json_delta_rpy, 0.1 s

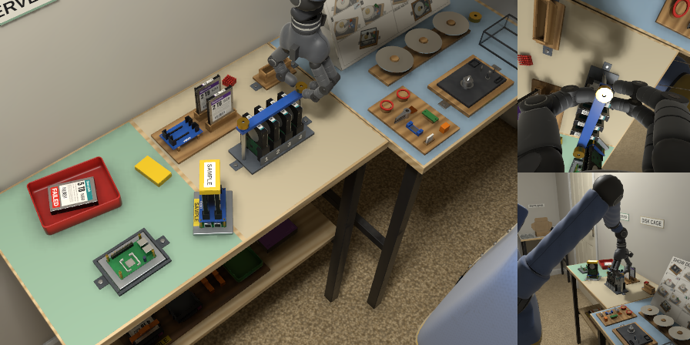R 697 48 125, 0 0 -100, -93 -36 0, 25, tips 0 -24 158, 15 23 160, -15 23 160. Camera -95 732 1170, 50 -36 -79, -58 -81 0

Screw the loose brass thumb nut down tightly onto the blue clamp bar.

{"arm": {"position": {"x": -0.4, "y": 0.3, "z": 0.8}, "rotation": {"roll": -0.1, "pitch": 0.0, "yaw": 11.4}}}
